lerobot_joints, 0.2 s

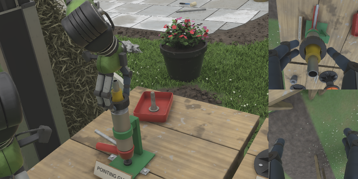R joints 18 43 35 -4 -112 -7, 612 -400 225, 8 -2 -100, 98 -20 8, 126, tips 0 -75 146, 12 74 147, -12 74 147. L joints -38 31 56 -29 -115 -50, 519 -54 232, 0 0 -100, -15 99 0, 62, tips 0 40 146, 12 -39 147, -12 -39 147. Torso joints 834. Camera 1039 -525 640, -61 63 -48, 75 65 -11
{"right_j1.pos": 17.8, "right_j2.pos": 42.7, "right_j3.pos": 34.8, "right_j4.pos": -4.2, "right_j5.pos": -112.3, "right_j6.pos": -6.6, "right_grip.pos": 100, "right_thumb_x.pos": 0.0, "right_thumb_y.pos": -74.8, "right_thumb_z.pos": 145.6, "right_index_x.pos": 11.5, "right_index_y.pos": 73.6, "right_index_z.pos": 146.7, "right_middle_x.pos": -11.5, "right_middle_y.pos": 73.6, "right_middle_z.pos": 146.7, "left_j1.pos": -37.5, "left_j2.pos": 30.6, "left_j3.pos": 56.4, "left_j4.pos": -29.4, "left_j5.pos": -114.9, "left_j6.pos": -49.9, "left_grip.pos": 49, "left_thumb_x.pos": 0.0, "left_thumb_y.pos": 39.9, "left_thumb_z.pos": 146.0, "left_index_x.pos": 11.5, "left_index_y.pos": -39.0, "left_index_z.pos": 146.8, "left_middle_x.pos": -11.5, "left_middle_y.pos": -39.1, "left_middle_z.pos": 146.5, "t1.pos": 834.4}

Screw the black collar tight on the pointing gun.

{"right_j1.pos": 17.8, "right_j2.pos": 42.7, "right_j3.pos": 34.7, "right_j4.pos": -4.2, "right_j5.pos": -112.3, "right_j6.pos": -6.6, "right_grip.pos": 100, "right_thumb_x.pos": 0.0, "right_thumb_y.pos": -74.8, "right_thumb_z.pos": 145.6, "right_index_x.pos": 11.5, "right_index_y.pos": 73.6, "right_index_z.pos": 146.8, "right_middle_x.pos": -11.5, "right_middle_y.pos": 73.6, "right_middle_z.pos": 146.8, "left_j1.pos": -37.6, "left_j2.pos": 30.6, "left_j3.pos": 56.3, "left_j4.pos": -29.3, "left_j5.pos": -114.7, "left_j6.pos": -49.9, "left_grip.pos": 43, "left_thumb_x.pos": 0.0, "left_thumb_y.pos": 35.4, "left_thumb_z.pos": 146.0, "left_index_x.pos": 11.5, "left_index_y.pos": -34.5, "left_index_z.pos": 146.8, "left_middle_x.pos": -11.5, "left_middle_y.pos": -34.6, "left_middle_z.pos": 146.5, "t1.pos": 834.4}
